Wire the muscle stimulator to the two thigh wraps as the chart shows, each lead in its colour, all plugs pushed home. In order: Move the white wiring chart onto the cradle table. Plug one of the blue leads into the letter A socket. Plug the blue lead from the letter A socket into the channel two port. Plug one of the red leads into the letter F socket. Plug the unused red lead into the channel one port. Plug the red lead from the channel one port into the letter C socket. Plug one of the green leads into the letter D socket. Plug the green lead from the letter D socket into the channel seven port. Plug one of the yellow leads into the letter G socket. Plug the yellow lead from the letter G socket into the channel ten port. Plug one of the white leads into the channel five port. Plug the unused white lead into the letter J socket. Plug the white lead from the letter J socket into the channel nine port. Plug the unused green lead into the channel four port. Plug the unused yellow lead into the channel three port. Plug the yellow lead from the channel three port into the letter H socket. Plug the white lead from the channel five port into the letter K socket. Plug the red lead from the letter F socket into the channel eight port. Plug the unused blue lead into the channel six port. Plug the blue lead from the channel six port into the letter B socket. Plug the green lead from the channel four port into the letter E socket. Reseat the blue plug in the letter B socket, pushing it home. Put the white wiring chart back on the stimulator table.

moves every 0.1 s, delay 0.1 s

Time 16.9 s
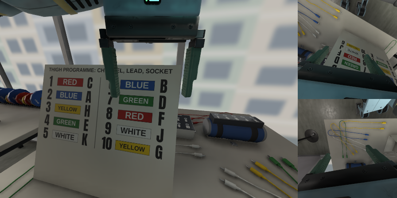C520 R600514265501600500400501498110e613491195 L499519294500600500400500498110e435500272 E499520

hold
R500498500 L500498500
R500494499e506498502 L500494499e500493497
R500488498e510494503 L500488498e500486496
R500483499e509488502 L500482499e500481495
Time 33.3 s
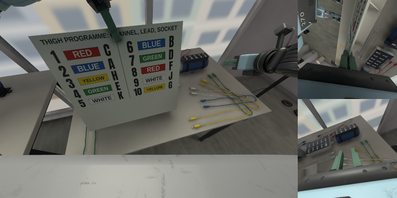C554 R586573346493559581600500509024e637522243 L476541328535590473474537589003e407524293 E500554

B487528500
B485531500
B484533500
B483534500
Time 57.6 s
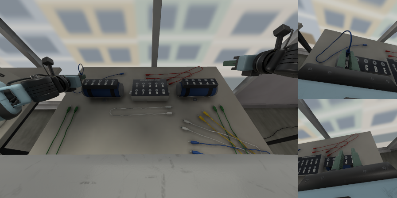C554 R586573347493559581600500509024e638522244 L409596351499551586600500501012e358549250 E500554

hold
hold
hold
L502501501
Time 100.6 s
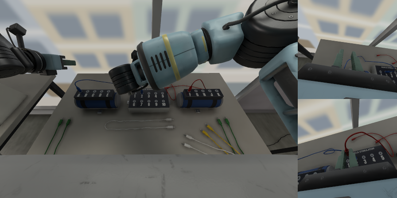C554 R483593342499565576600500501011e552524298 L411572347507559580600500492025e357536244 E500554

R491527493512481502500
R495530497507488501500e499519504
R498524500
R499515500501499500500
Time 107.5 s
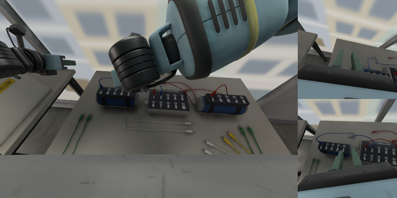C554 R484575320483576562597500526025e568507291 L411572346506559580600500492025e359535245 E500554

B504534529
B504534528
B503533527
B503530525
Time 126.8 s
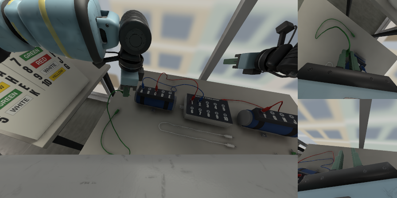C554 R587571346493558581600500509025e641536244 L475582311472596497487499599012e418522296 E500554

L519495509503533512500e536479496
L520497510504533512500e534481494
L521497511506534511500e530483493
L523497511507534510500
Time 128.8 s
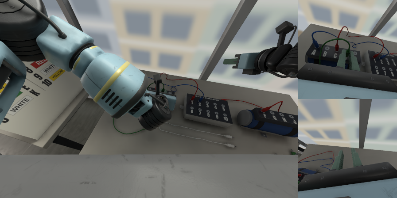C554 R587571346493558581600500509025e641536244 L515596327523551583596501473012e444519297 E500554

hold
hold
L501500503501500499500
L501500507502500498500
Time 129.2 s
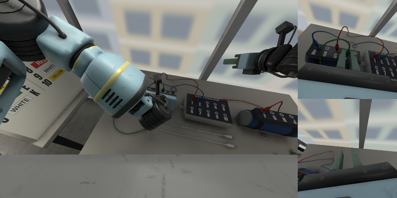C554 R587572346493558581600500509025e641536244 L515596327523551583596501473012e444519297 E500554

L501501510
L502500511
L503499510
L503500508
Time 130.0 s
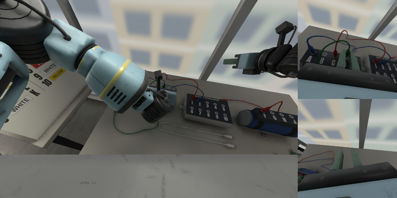C554 R587572346493558581600500509025e641536244 L516596333523550584596500473012e444521297 E500554

L500504501
L500505500
L500509500
L500514500
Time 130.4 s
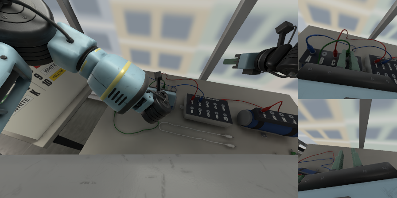C554 R587571347493558581600500509025e641536244 L517597333524549584596500473012e445522298 E500554

L501513501
L501513501
L501513501
hold
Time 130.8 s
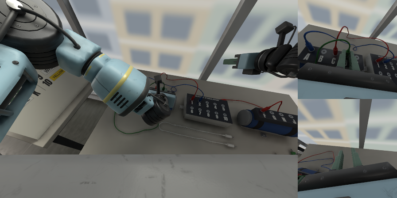C554 R587571347493558581600500509025e641537244 L517601334523548585596500474012e446525299 E500554

hold
hold
hold
L500504501
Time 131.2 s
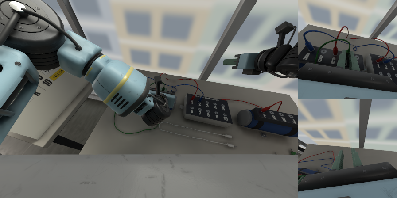C554 R587571347493558581600500509025e641537244 L517601334523547585596500474012e446525299 E500554

L500499501498500500500
L500498500
hold
hold
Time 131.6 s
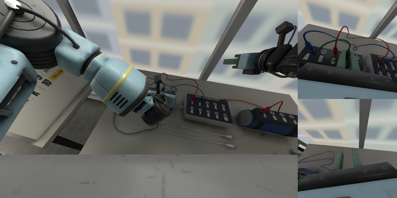C554 R587572346493558581600500509025e641536243 L516600333523549584596500474012e445525298 E500554

hold
hold
L500498500500500500510
hold
hold
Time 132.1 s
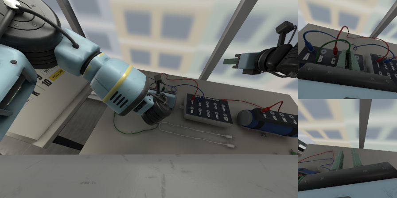C554 R587571346493558581600500509025e641536244 L516600333523549584596499474018e445524298 E500554

hold
L499499496
L497496490e501494498
L495488481500500500503e499486496
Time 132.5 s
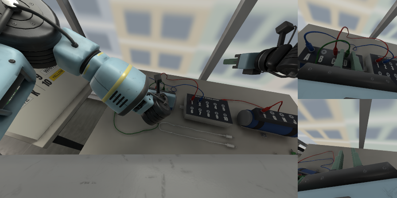C554 R587572346493558581600500509025e641536244 L516600332523549584596499474022e445524298 E500554

L492476471
L490467469494499502500
L491462474485499504500
L494462480481500506500
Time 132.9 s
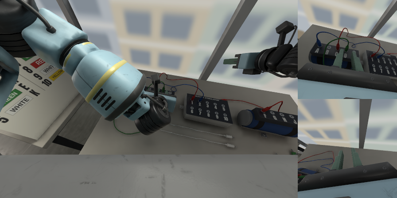C554 R587571346493558581600500509025e641536244 L514592323523550583596499474025e442515295 E500554

L496465484481501506500
L498471489484500504500
L499480493490500502500
L499489497495500501500
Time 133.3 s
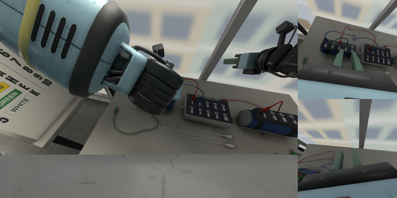C554 R587571346493558581600500509025e641536244 L511575314518574565597500474025e432502289 E500554

hold
L500499500
hold
hold
B497498497
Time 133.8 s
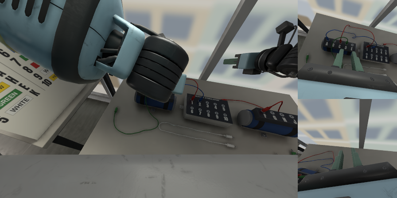C554 R587571346493558581600500509025e641536244 L511572313517577562597499474025e431500288 E500554

B488493489
B475486477
R503499496500500500500 B463479466
B454475458
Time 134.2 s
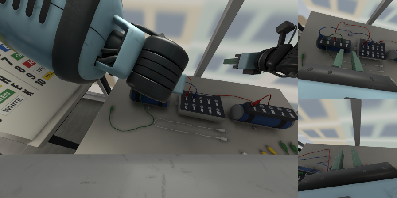C554 R587572346493559581600500508025e642536242 L511572313518577562597499474025e432500286 E500554

B449472454
B449472454
B452474457
B460479463
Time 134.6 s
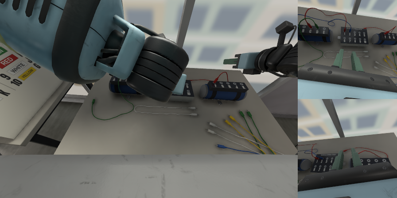C554 R587571347493559581600500509025e638536249 L511572313517576562597499474025e427501289 E500554

B469484471
B482490482
hold
hold
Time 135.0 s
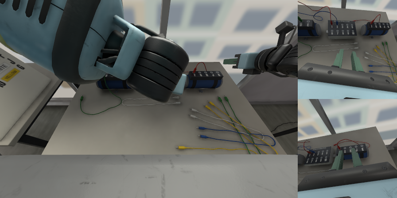C554 R586571347493558581600500509025e640537246 L511572313517576562597500474025e430501289 E500554

hold
hold
hold
hold
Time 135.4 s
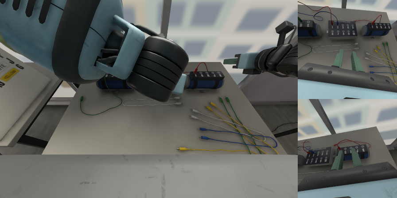C554 R587571346493559581600500509025e641536244 L511572313517576562597499474025e431500288 E500554

hold
hold
hold
L491503501499496500500
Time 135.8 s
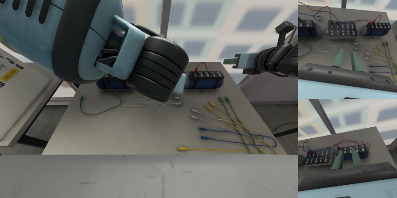C554 R587571346493559581600500509025e641536244 L511572313517577562597499474025e431500288 E500554

L480507503497490501500
L466512505495481501500
L457516505493473500500
L454516505492469500500e488504501
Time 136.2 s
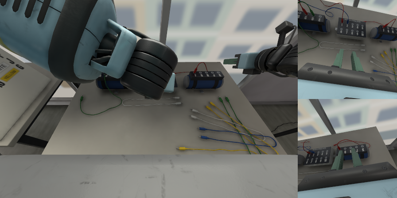C554 R587571346493559581600500509025e641536244 L502575314507579561599499490025e428501288 E500554

L454515504491467499500e487505501
L457514503491466498500e485507502
L460515503491466497500e485509502
L462515502492465496500e482510502
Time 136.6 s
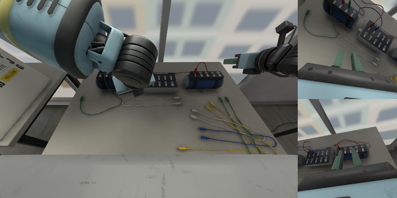C554 R587571346493559581600500509025e641536244 L480582316480587544590499544025e422504289 E500554

L464513502493465495500e479511501
L465512502494466494500e476511499
L467513501494466493500e473513498
L468512501495465492500e472512496
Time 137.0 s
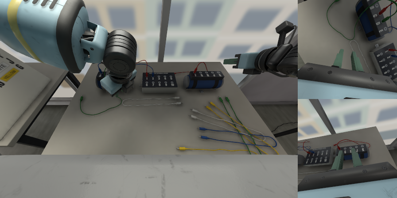C554 R587571346493559581600500509025e641536244 L464588317470593520555499584025e412509289 E500554

L469512502497465491500e470512493
L470512502498466491500e469513491
L471512503499466491500e468514489
L470511504500465491500e468512486
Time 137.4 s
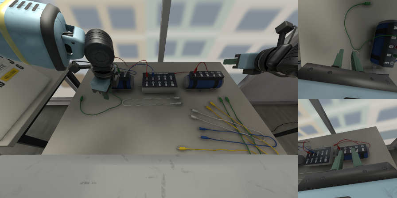C554 R587571346493559581600500509025e641536244 L451594317478597502504499600025e399515286 E500554

L471512504501466491500e467512483
L470511505503465491500e467512480
L470512505504466492500e469512479
L469512506505466492500e467517476
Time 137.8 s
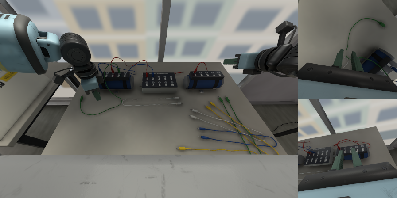C554 R587571346493559581600500509025e641536244 L438599319492600496452500588025e385520279 E500554

L468512507506466493500e467524475
L465512508507466494500e471522474
L463513509508466495500e475516473
L461514508508466496500e478514473
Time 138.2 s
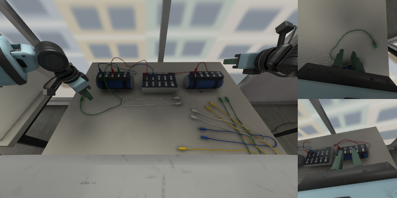C554 R587571346493559581600500509025e641536244 L423604322503600505415500552025e371529268 E500554

L459514508508467497500e479519473
L460514509507472498500
L464512508506477499500
L474508506505484500500
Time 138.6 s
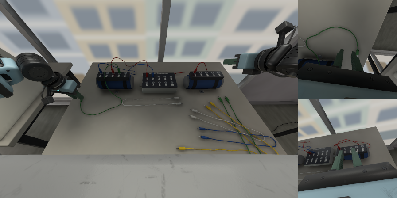C554 R587572347493559581600500509025e641536244 L407610326502599516401500513025e362537257 E500554

L484505503503490500500
L492503501
hold
L500500500
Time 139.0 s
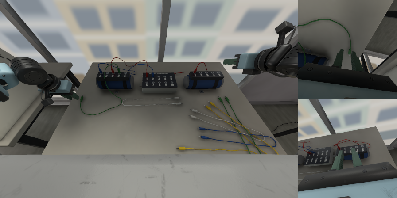C554 R587572346493559581600500509025e641536244 L399613327499598521400500496025e360539253 E500554

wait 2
L499505504503499500500
L496511509506498500500
L493518514511496501500
L491522518516493501500
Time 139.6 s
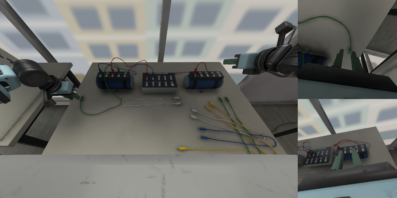C554 R587572346493559581600500509025e641536244 L398615329499597525400500495025e360540253 E500554

L491524518517493501500
L492524517516494502500
L495522513510497501500
L498518508505499500500
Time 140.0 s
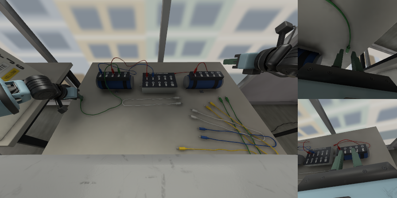C554 R587572346493559581600500509025e641536244 L394626337493588546401500485025e360545253 E500554

L499512504
L500508502
hold
L500503501500500500475
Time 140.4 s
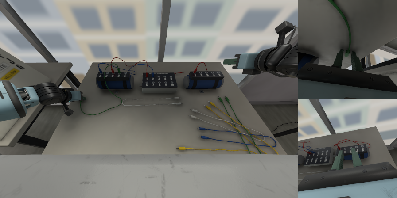C554 R587572347493559581600500509025e641536244 L394631339492586550401500484025e361548255 E500554

hold
L500503501499500500500
hold
hold
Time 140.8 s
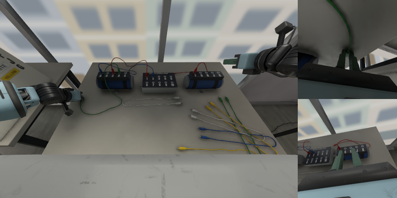C554 R587572347493559581600500509025e641536244 L393631339492586550401500483012e361548255 E500554

hold
hold
L501493499498500499500
L501481497494500499500
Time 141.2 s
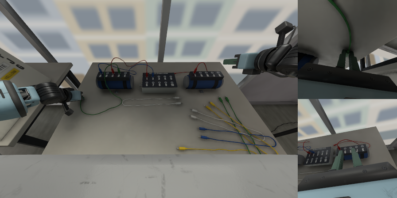C554 R587572347493559581600500509025e641536244 L394631339492587549401500483012e361547255 E500554

L500465495488500499500
L501454492482500498500
L506446492480504497500
L512445493481510498500
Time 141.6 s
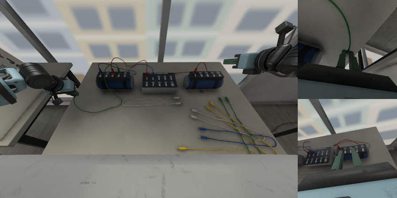C554 R587572347493559581600500509025e641536244 L394615336495595531401500484012e361542255 E500554

L518448496484517500500
L524454499487523501500e516477521
L528460502488528501500
L530466503488530503500
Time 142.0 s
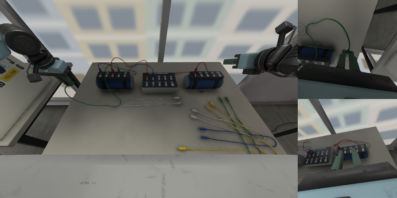C554 R587572346493559581600500509025e641536244 L403593335501599510401499513012e365533261 E500554

L532472503489531504500
L533477504490531505500
L534483505491532506500e534485530
L535488506491532508500e537487529
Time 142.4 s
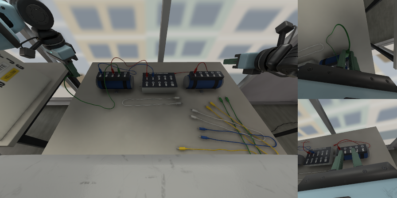C554 R587571346493559581600500509025e641536244 L417581337495600494418500557012e377526273 E500554

L534492506493532509500e538489527
L534495507494533509500
L533497508495533510500
L533498509496533511500
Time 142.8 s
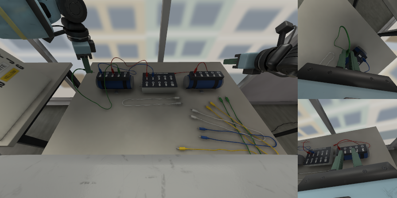C554 R587571346493559581600500509025e641536244 L430578339480597489450499587012e393521285 E500554

L533499509497534512500
L533499509499533512500e535494512
L534499510501533511500e534491509
L534499511502533511500e531491506
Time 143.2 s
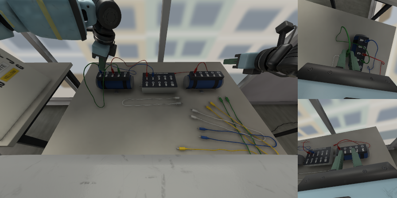C554 R587571346493559581600500509025e641536244 L445577343460592500499500600012e409519293 E500554

L535499512503533511500
L536499513504533511500
L537498513506533510500
L539499512507533509500
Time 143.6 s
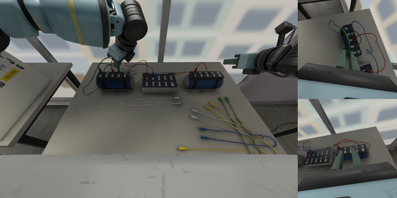C554 R587572346493559581600500509025e641536244 L462577350452582530553500585012e422517295 E500554

L540501512508533508500e517495500
L542503513509533507500e514495499
L542506512510533505500
L542509511510532504500
